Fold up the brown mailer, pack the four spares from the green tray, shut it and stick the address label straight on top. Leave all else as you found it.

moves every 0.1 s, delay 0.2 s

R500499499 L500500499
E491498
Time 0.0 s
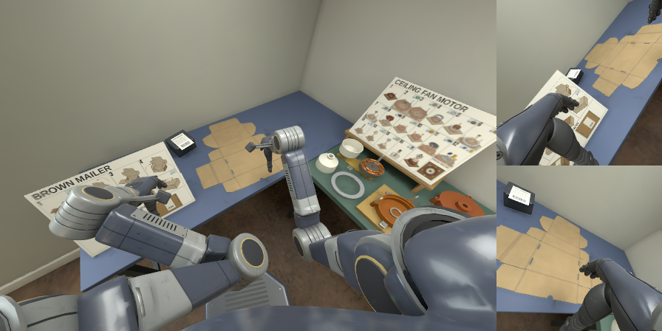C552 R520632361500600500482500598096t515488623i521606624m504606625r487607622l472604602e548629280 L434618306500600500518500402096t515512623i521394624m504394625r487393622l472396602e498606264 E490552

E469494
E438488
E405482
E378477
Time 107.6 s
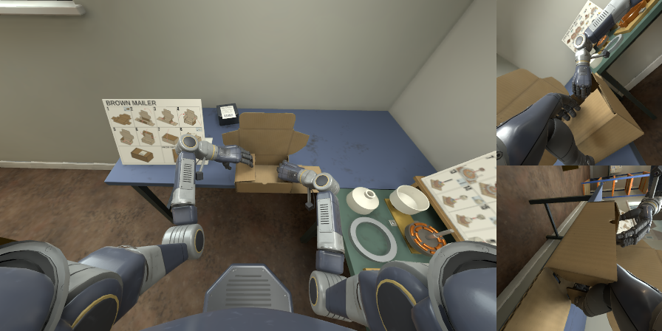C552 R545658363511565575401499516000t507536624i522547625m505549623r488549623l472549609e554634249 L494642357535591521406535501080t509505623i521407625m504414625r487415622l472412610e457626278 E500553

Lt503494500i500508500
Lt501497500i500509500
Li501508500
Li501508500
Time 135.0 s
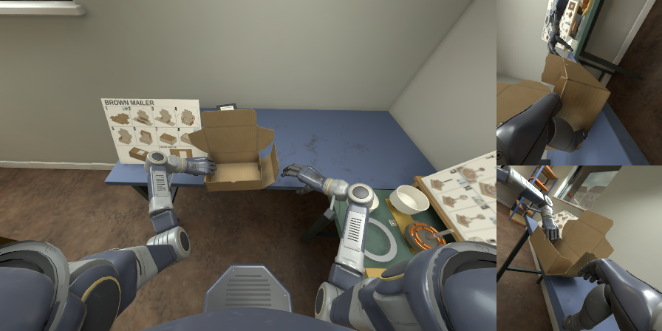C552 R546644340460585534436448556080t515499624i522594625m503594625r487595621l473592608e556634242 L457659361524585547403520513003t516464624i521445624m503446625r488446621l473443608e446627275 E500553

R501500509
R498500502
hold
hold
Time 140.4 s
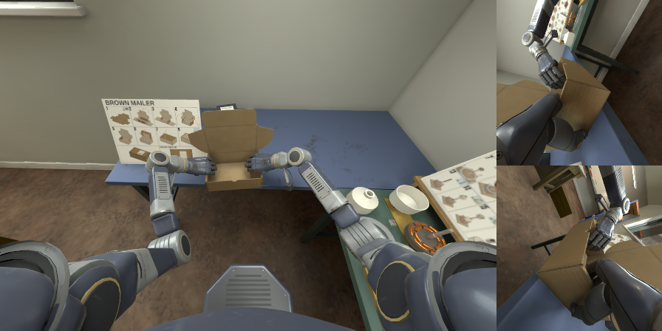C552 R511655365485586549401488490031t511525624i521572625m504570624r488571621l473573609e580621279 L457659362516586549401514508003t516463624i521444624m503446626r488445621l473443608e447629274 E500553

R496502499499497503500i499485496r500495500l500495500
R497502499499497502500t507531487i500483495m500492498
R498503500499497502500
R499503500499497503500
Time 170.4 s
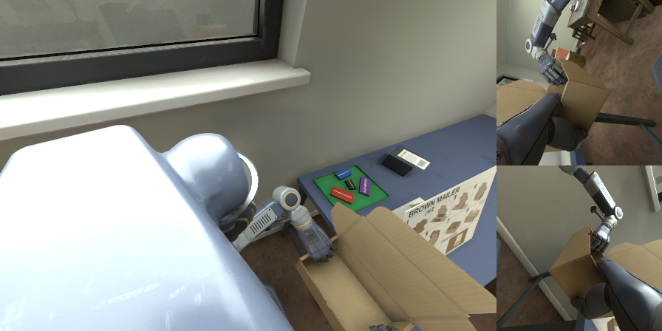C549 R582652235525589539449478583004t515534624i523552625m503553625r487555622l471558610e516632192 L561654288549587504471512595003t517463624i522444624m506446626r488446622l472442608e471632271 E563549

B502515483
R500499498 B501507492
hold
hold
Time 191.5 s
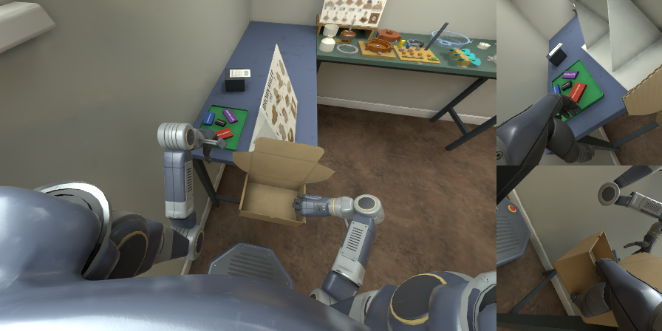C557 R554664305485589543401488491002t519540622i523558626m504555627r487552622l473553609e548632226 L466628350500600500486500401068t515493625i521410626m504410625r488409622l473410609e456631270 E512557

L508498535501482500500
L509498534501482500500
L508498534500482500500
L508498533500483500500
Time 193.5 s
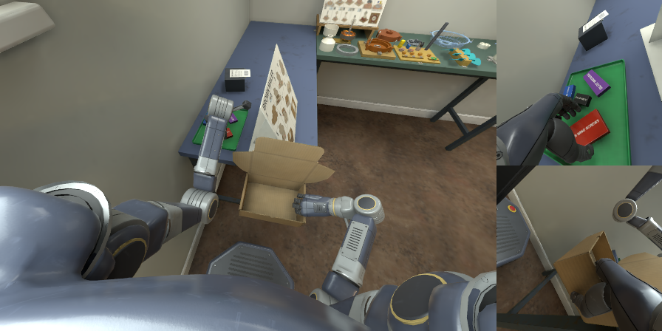C557 R554664305485589543401488491002t519540622i523558626m504555627r487552622l473553609e548632226 L472636383500600500542500409064t515491625i521410626m504412626r488412622l472411609e465622292 E512557

Li500502500
L499501499t500498500i500498500m500501500
Lt500493500i500501500m500502500r500504500l500504500
hold
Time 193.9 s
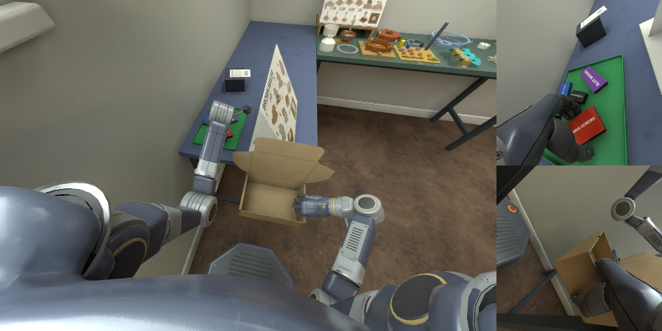C557 R554664305485589543401488491002t519540622i523558626m504555627r487552622l473553609e548632226 L472640383500600500542501409064t515492625i521412626m504413625r488413622l472411609e464623290 E512557

Lt500493500m500502500
L500498499t500494500i500502500m500503500r500503500l500502500
L500494499t500494500i500502500l500502500
L499484500t500495500i500503500m500504500r500503500l500503500
L499476499t500496499i500504499m500504499r500503500l500503500
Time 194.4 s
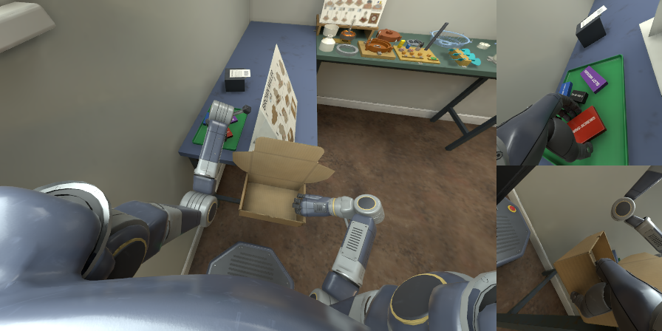C557 R554664305485589543401488491002t519540622i523558626m504555627r487552622l473553609e548632226 L472640383500600500542500409057t515486625i521413626m504415625r488417622l472415609e464623290 E512557

L500477499t500496499i500504499m500504499r500504500l500503500
L500483499t500496499i500504499m500504499r500504500l500504500
L500491499t500498500i501505500m500504500r500505500l500506500
L500497499t500498501i501505501m500504501r500505500l500506500
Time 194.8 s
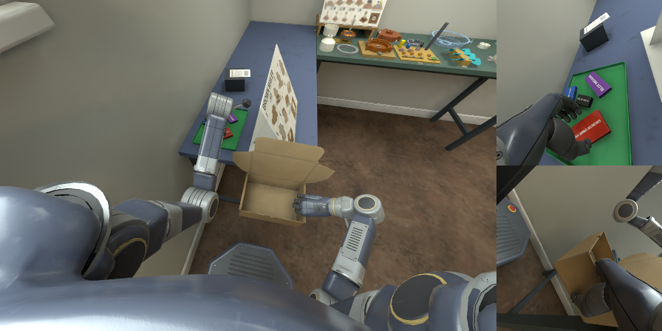C557 R554663305485589543401488491002t519540622i523558626m504555627r487552622l473553609e548632226 L472632383500600500542500409046t515481624i520418625m504420625r488421622l472419609e465621293 E512557

Li500504501m500504501r500505500l500506500
Lt500497500i500505500m500504500r500505500l500506500
Lt500496500i500506500m500505500r500505500l500506500
Lt500496500i500506500m500505500r500505500l500505500
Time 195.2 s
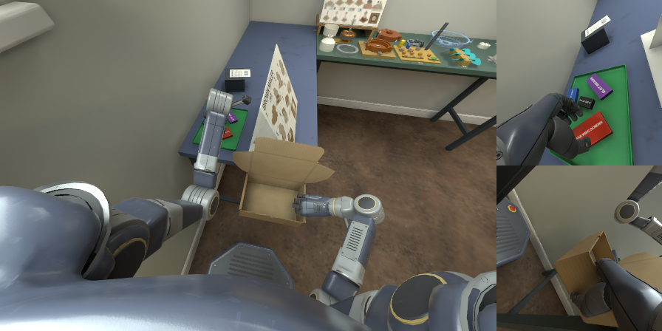C557 R554664305485589543401488491002t519540622i523558626m504555627r487552622l473553609e548632226 L472630383500600500542500409039t515478624i521423626m504425625r488427622l472426609e466620294 E512557

Lt500496500i500505500m500505500r500505500l500505500
Lt500496500i500506500m500505500r500505500l500505500
Lt500496500i500506500m500505500r500505500l501505500
Lt500496500i500506500m500505500r500505500l501505500
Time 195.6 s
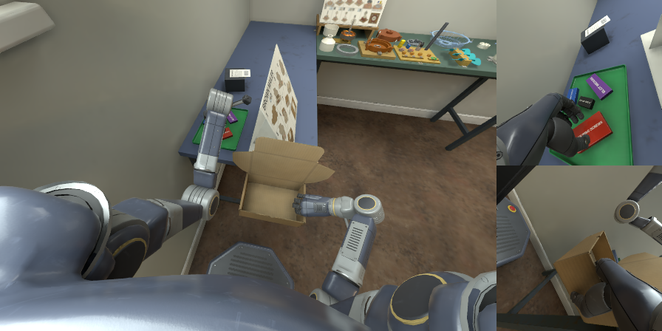C557 R554664305485589543401488491002t519540622i523558626m504555627r487552622l473553609e548632226 L472630383500600500542500409028t515474624i521430626m504431625r488433622l472433609e466620294 E512557

Lt500496500i500506500m499505500r500505500l500505500
Lt500496500i500506500m499505500r500505500l500504500
Lt499495500i500506500m500505500r500505500l500504500
Lt499495500i500507500m500505500r500505500l500505500
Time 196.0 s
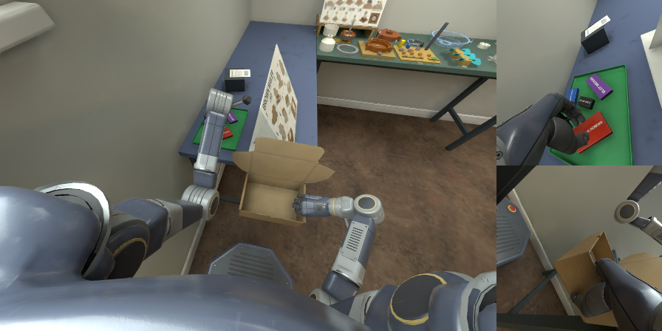C557 R554664305485589543401488491002t519540622i523558626m504555627r487552622l473553609e548632226 L472630383500600500542500409017t516469624i521438626m504437625r488439622l473439609e466620294 E512557

Lt500495500i500507500m500505500r500505500
Lt500495500i500507499m500505500r500505500l500504500
Lt500505500i500493499m500494500r500492500l500491500
L499500499t500515500i500483501m500484500r500482500l499484500
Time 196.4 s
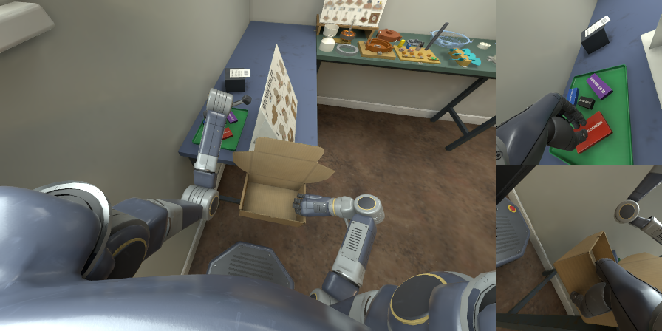C557 R554664305485589543401488491002t519540622i523558626m504555627r487552622l473553609e548632226 L472630383500600500542500409004t515464625i521445626m504443625r488445622l472445609e466620294 E512557

Rt495530484i497480492l500499500 Lt500524500i500474501m500480500r500479500l501480501
L500501499t500527500i500474500m500474500r500478500l500474500
L500502499i500480499m500481500l500482500
Rt494531483l506498499 Lr500487500l501489499
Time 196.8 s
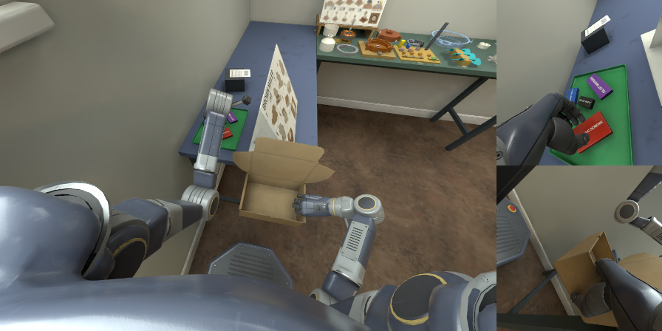C557 R554664305485589543401488491002t519540622i523558626m504555627r487552622l472553609e548632226 L472630383500600500542500409029t515475625i521432627m504431625r488431622l472431610e466620294 E512557

L499501500r500492499
Rl504499499 L499502500l501498500
Rt495531483l499502500 L500502500500499500500l500498500
L500501499r500499500l500498499
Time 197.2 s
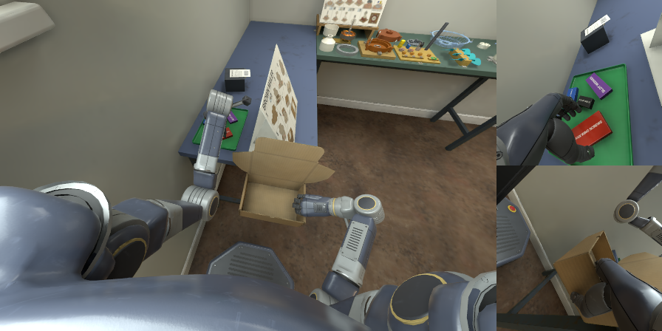C557 R554664305485589543401488491002t519540622i523558627m504555627r487552622l476552609e548632226 L472631383500600500542500409066t515494625i521412626m504412625r488414622l472412609e466621294 E512557

L500501499
Rl498501500 L499502499
Ll500501500
L500501500l500502501
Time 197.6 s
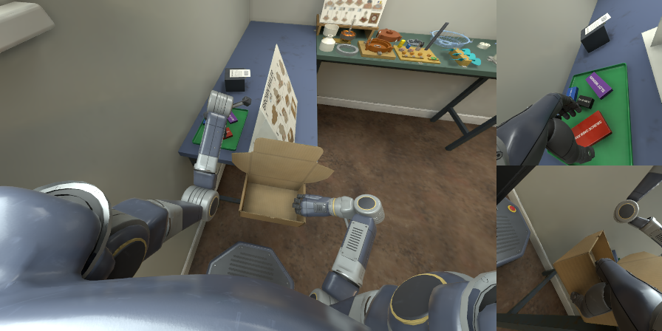C557 R554664305485589543401488491002t519540622i523558626m504555627r487552622l475554609e548632226 L472632383500600500543500410067t515495625i521412626m504412625r488411621l473410609e466621293 E512557

hold
hold
Ll500498499
Ll500498499
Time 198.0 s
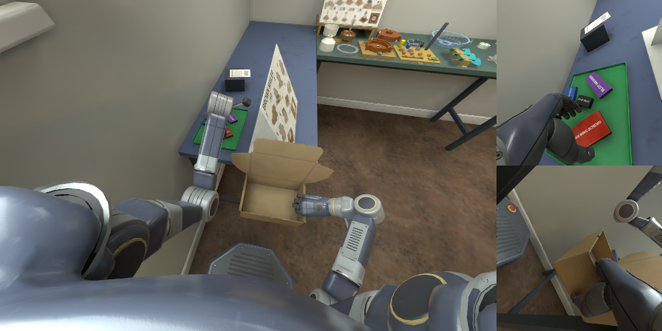C557 R554664305485589543401488491002t519540622i523558626m504555627r487552622l473554609e548632226 L472633383500600500543500410067t515495625i521412626m504412625r488411621l472411609e466621293 E512557

hold
Ll500501501
hold
Ll500501500
Ll500499500
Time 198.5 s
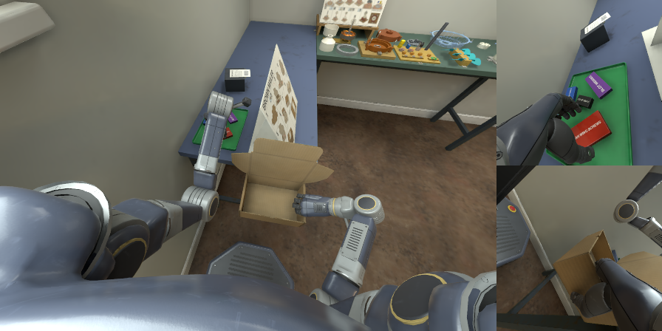C557 R554664305485589543401488491002t519540622i523558626m504555627r487552622l473554609e548632226 L472633383500600500543500410067t515495625i521412626m504412625r488411621l472410609e466621293 E512557

hold
L500500498
L500504498
L500509499r500502500l500502500
L499513499t500496500i500502500m500502500
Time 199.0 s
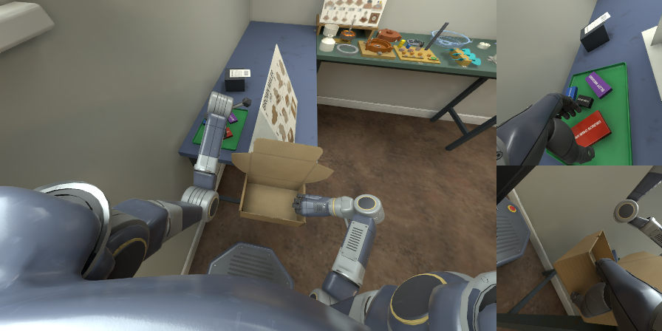C557 R554664305485589543401488491002t519540622i523558626m504555627r487552622l473554609e548632226 L472633383500600500543500410067t515495625i521412626m504412625r488411621l472409609e466621293 E512557

L499514499t500501500i500499500m501500500l500501500
L500512499t500496500i500502500m500502500
L500507499t500501500i499500500m500501500
L500502500t500495500i500503500
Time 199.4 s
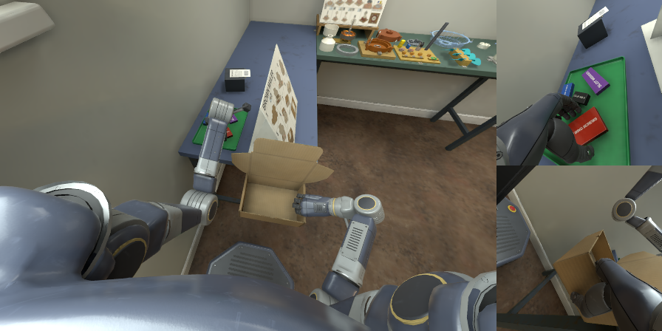C557 R554664305485589543401488491002t519540622i523558626m504555627r487552622l473554609e548632226 L472639383499600500543500410065t515493625i521412626m504413625r488413621l472411609e465622291 E512557

Lt500501500i500500499
Lt500498500i500501500m500501500
Lt500493500i500503500m500503500r500507500l500506500
Lt500492499i500504500
Lt500492499i500504500m500503499l500505500
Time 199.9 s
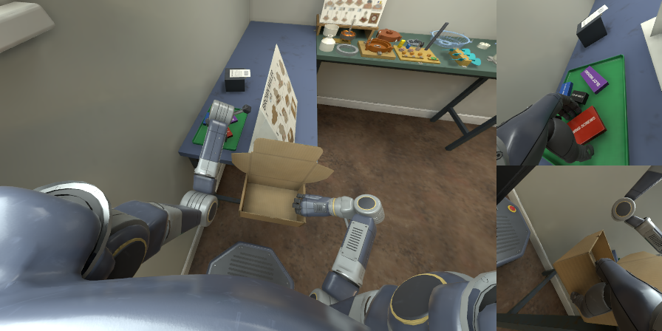C557 R554664305485589543401488491002t519540622i523558626m504555627r487552622l473554609e548632226 L472640383500600500543500410062t515491625i521414625m504414625r488413621l472411609e465623290 E512557

Lt500493499i500505500m500505499r500505500l500504500
Lt500494500i500505500m500505500r500501500l500505500
Lt500494500i500505500m500504500
Lt500492499m500504500r500501500l500503500
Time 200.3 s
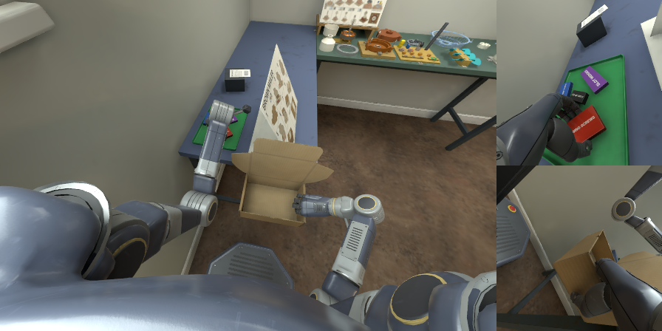C557 R554664305485589543401488491002t519540622i523558626m504555627r487552622l473554609e548632226 L472640383500600500543500410050t515484624i521419625m504419625r488420621l472419609e465623290 E512557

Li500505500l500502500
Ll500502500
L500497499
L500493499
L500483499
L500477499
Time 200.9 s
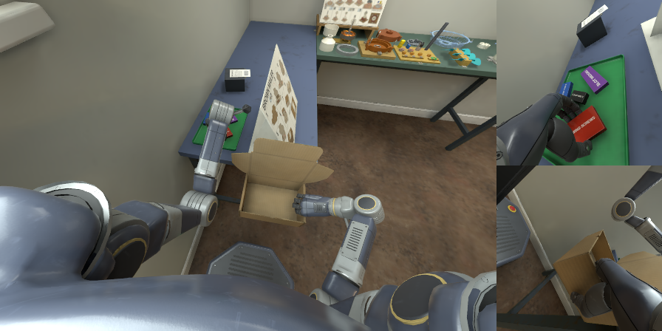C557 R554664305485589543401488491002t519540622i523558626m504555627r487552622l473554609e548632226 L472640383499600500543500410049t515484624i521420626m504420625r488420622l472424609e465623290 E512557

L500477499
L500481499
hold
L499496499
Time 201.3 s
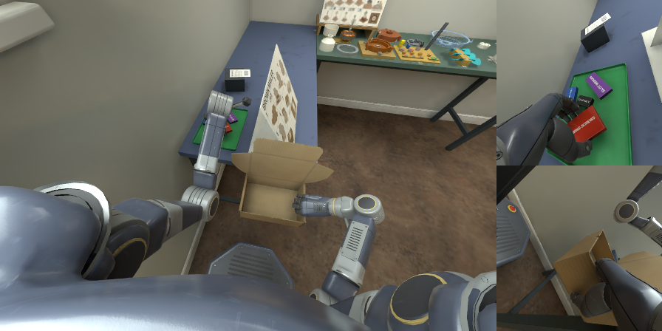C557 R554664305485589543401488491002t519540622i523558626m504555627r487552622l473554609e548632226 L472631383500600500543500410049t515484624i521420626m504420625r488420622l472424609e466621293 E512557

hold
hold
L497498488500503499500
L494497475500508500500
L491497462500512500500
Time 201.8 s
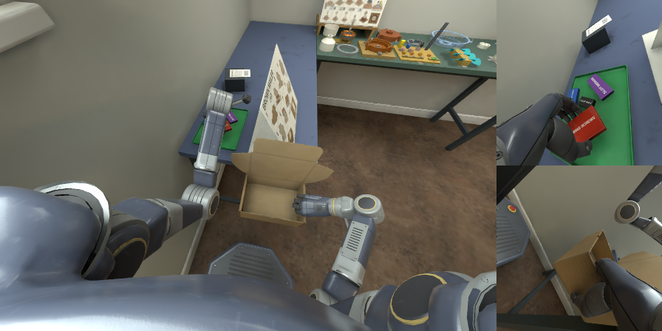C557 R554664305485589543401488491002t519540622i523558626m504555627r487552622l473554609e548632226 L472630383500600500543500410049t515484624i521420626m504420625r488420622l472424609e466620294 E512557

L489497453500515500500
L488497449500516500500
L490497449499516500500
L496500449499516500500
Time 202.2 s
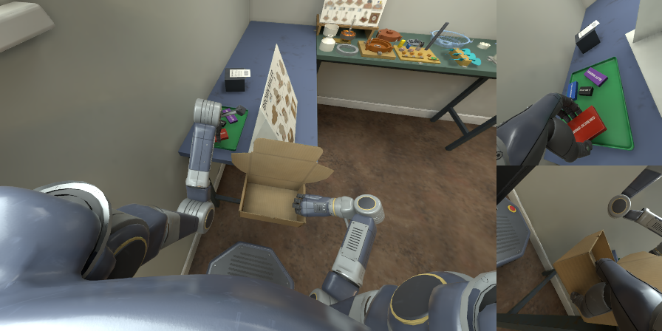C557 R554664305485589543401488491002t519540622i523558626m504555627r487552622l473554609e548632226 L468629368500600500527500404049t515484624i521420626m504420625r488420622l472424609e461626284 E512557

L503505449500515500500
L508507449500515500500
L511508449499515500500
L513508451499513500500
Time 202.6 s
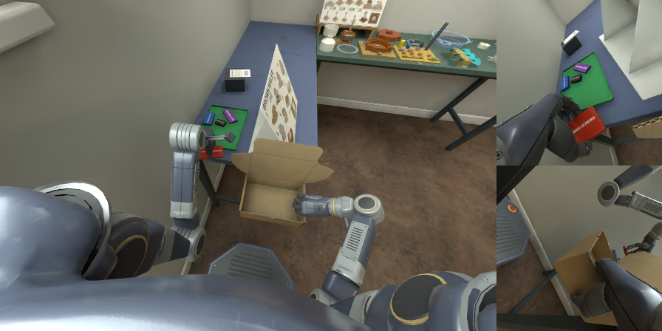C557 R554664305485589543401488491002t519540622i523558626m504555627r487552622l473554609e549632226 L467629346500600501504501400049t515484624i521420626m504420625r488420622l472424609e456632266 E512557

L516507454499511500500
L526504461500507501500
L537502470500502502500
L543501475500499503500
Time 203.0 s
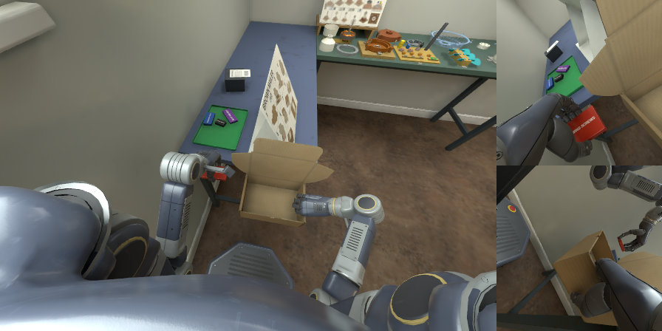C557 R554664305485589543401488491002t519540622i523558626m504555627r487552622l473554609e549632227 L472633326500600500484500401049t515484624i521420626m504420625r488420622l472424609e449632244 E512557

L546500478500498503500
L548501482
L549504487
L548507491500500500500
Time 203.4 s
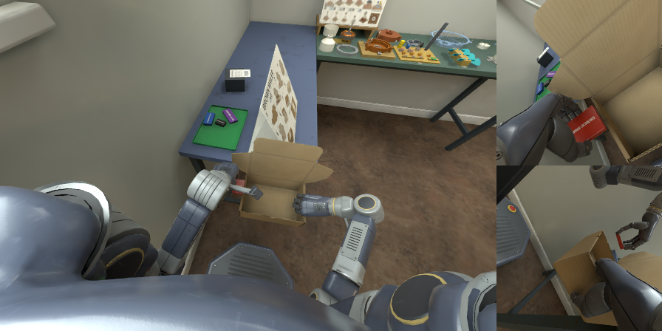C557 R554664305485589543401488491002t519540622i523558626m504555627r487552622l473554609e549632227 L490633314495600501483500401049t515484624i521420626m504420625r488420622l472424609e445631245 E512557

L545511494
L532522498
L518534500
L506540500
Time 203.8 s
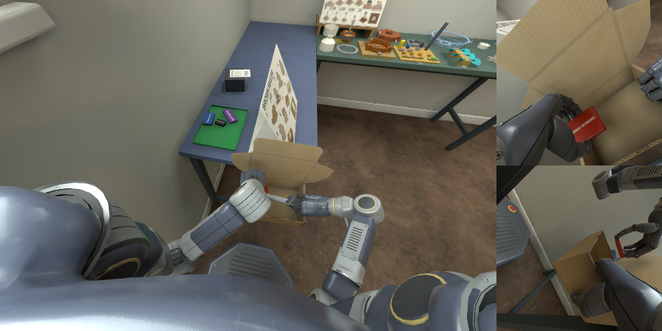C557 R554664305485589543401488491002t519540622i523558626m504555627r487552622l473554609e548632227 L511637310494600502484501401049t515484624i521420626m504420625r488420622l472424609e452633258 E512557

L499539500
L497534501
L497527500
L498519500
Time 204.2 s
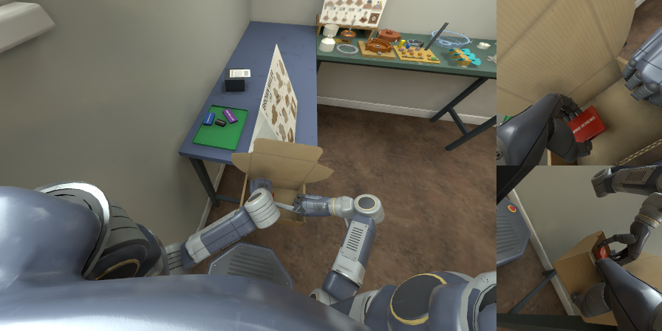C557 R554664305485589543401488491002t519540622i523558626m504555627r487552622l473554609e548632227 L515653310495600501484500401049t515484624i521420626m504420625r488420622l472424609e448632253 E512557

L499512500t499494500i500503500
L499506499t500498500i500501500m500501500
L499502499t500501500i500499500m500499500r500499500l500499500
Lt500502500i500498500m500497500r500497500l500497500
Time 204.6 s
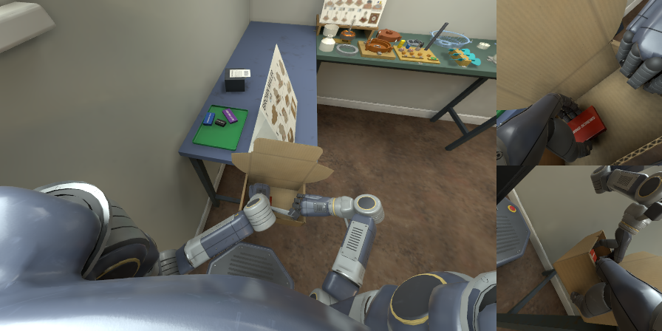C557 R554664305485589543401488491002t519540622i523558626m504555627r487552622l473554609e548632227 L515662311495600501484500401049t515485624i521420626m504420625r488420622l472424609e445632250 E512557

Lt500503500i500496500m500496500r500496500l500496500
Lt500504500i500495500m500495500r500495500l500495500
Lt500507500i500495500m500495500r500495500l501491500
Rt495531483i497482492r501491496l505499499 Lt500505500m500497500l501493500
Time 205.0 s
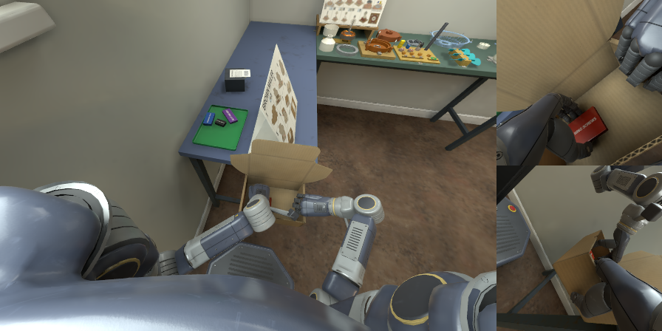C557 R554664305485589543401488491002t518539622i523558626m504555627r487553623l473555609e548632227 L515663311495600501484500401054t515488624i521418626m504418625r488418622l472421609e445632249 E512557

hold
Rl503499499
Rt496531483l500502500
L500499499
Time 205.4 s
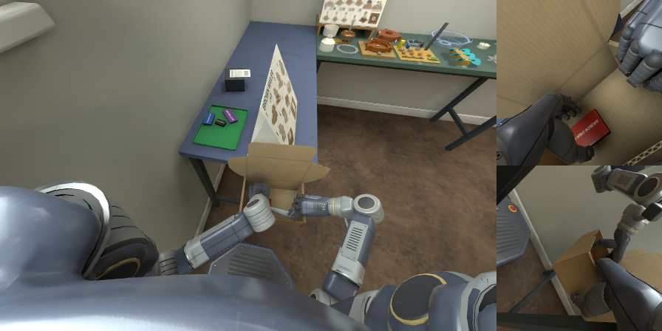C557 R554664305486589543401488491002t518539622i523557626m503555627r486554623l476556608e548632227 L515663311495600501484500401065t515493624i521413626m504413625r488413622l473413609e445632249 E512557

Rl499502500 L499492498
L499482497
Rr502490495l498502500 L499469495
L498459493
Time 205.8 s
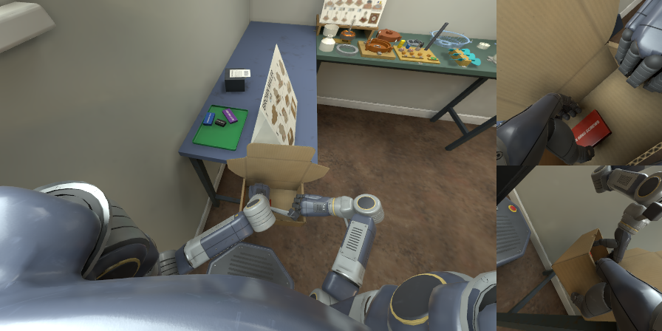C557 R554664305486589543401488491002t518539622i523557626m503556627r486554623l475557608e548632227 L515661310495600501484501401065t515493624i521413626m504413625r488413622l473413609e445632249 E512557

L492457494500499500500
L482462495500499499500t500499500i500501500m500501500r500501500l500499500
L467472498500498498500t500495500
L454481500500498497500t500498500i500502500
